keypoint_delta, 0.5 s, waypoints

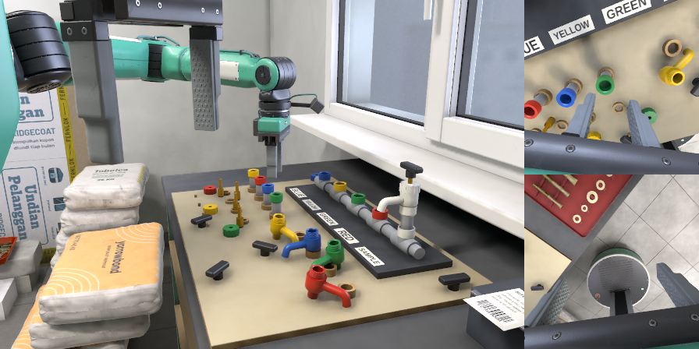R -74 59 328, 0 100 0, -41 0 -91, 110. L 23 271 958, -1 100 -1, -25 -1 -97, 41. Base. Camera 403, 0 28 96, 100 2 0

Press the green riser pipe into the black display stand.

R500500500500501499500500499 L504522514501500501500500501 B500500500
